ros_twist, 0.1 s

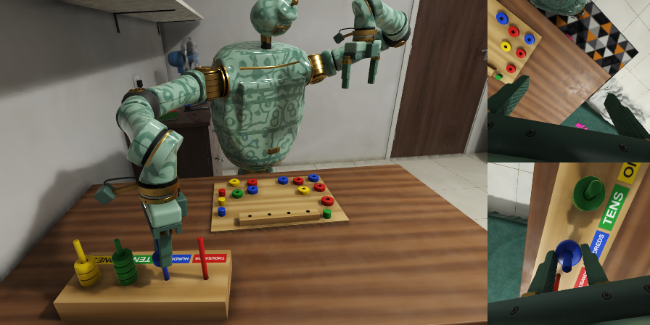R 566 -546 115, 1 -12 -99, -100 0 -1, 35. L 381 167 326, 0 0 -100, 0 100 0, 110. Camera 996 -588 477, -81 42 -42, 48 87 -5

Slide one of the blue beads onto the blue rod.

right_twist: {linear: {x: 0.001, y: 0.000, z: -0.111}, angular: {x: 0.00, y: 0.00, z: 0.00}}
right_gripper: {position: 0.026}
left_twist: {linear: {x: 0.000, y: 0.000, z: 0.000}, angular: {x: 0.00, y: 0.00, z: 0.00}}
left_gripper: {position: 0.110}
